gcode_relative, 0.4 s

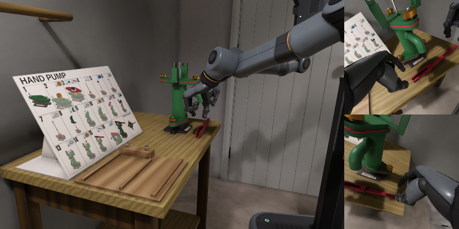R 459 -93 88, 1 20 -98, 92 -38 -7, 9, tips 16 28 124, 25 65 125, 6 43 75, -13 40 67. L 497 123 91, -12 -16 -98, -94 35 6, 16, tips 16 -24 124, 25 -68 125, 6 -44 75, -13 -40 67. Base. Camera 472 1016 326, 13 -96 -26, -99 -14 1

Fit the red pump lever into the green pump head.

T1 G91 G1 X2.3 Y7.6 Z-19.1 A0.0 B0.1 C-1.8 S9.7
T2 G91 G1 X-0.4 Y-5.5 Z-7.2 A0.0 B0.1 C3.6 S15.8
